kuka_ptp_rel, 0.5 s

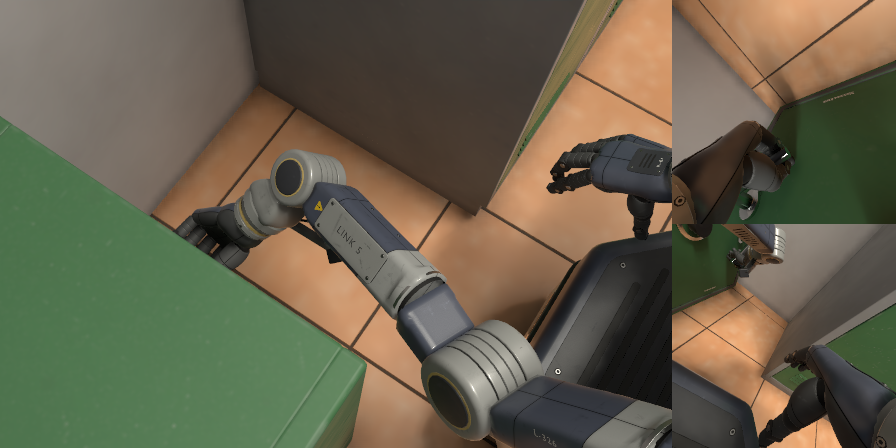R joints -6 -34 -26 139 -29 -73 23, 272 -118 298, 0 0 -100, 100 0 0, 96, tips 15 -12 123, 21 106 124, 4 106 125, -13 107 122, -28 104 102. L joints -10 49 -18 27 -36 -65 -41, 654 238 214, 17 95 -26, -56 31 77, 0, tips 16 -49 120, 23 -52 126, 5 -43 121, -12 -42 120, -27 -52 109. Torso joints 14. Camera 333 372 1187, 20 -30 -93, -83 -56 0

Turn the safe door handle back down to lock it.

L: PTP_REL {A1 2.05, A2 -1.91, A3 -1.02, A4 0.00, A5 -4.24, A6 11.47, A7 19.36}
L: GRIP(0.4)
